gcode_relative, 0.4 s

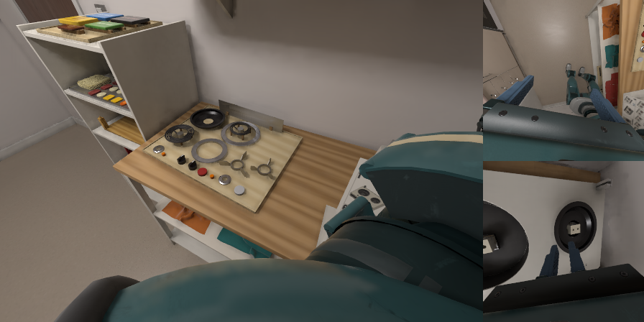R -21 -819 142, -38 -31 -87, -70 -52 49, 20. L 328 296 493, 0 0 -100, 0 -100 0, 110. Base. Head -34 46. Camera 96 -45 564, 58 -39 -72, -56 -83 0

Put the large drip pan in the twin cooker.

T1 G91 G1 X0.1 Y0.2 Z8.7
